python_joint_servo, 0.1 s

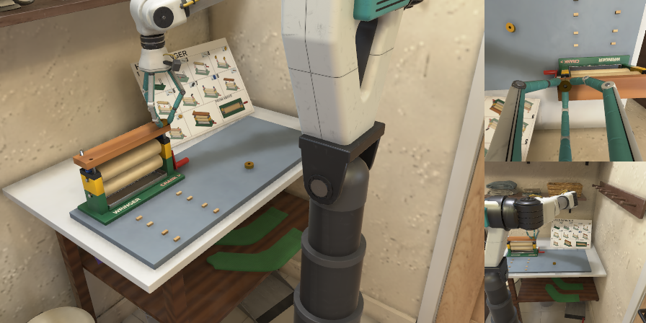R joints 88 33 -103 100 86 -76 10, 585 -104 199, 0 0 -100, 53 85 0, 21, tips 0 -17 198, 15 9 198, -15 9 199. Torso joints 506. Base. Camera -306 624 706, 56 -67 -49, -77 -63 -3
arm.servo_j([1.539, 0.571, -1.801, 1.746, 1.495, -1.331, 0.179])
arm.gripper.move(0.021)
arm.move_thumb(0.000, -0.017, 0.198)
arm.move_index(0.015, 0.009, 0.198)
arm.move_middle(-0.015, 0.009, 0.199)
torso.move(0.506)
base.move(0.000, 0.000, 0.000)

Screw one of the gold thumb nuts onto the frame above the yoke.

arm.servo_j([1.527, 0.573, -1.787, 1.743, 1.486, -1.339, 0.771])
arm.gripper.move(0.006)
arm.move_thumb(0.000, -0.003, 0.194)
arm.move_index(-0.006, 0.001, 0.191)
arm.move_middle(0.003, -0.004, 0.191)
torso.move(0.508)
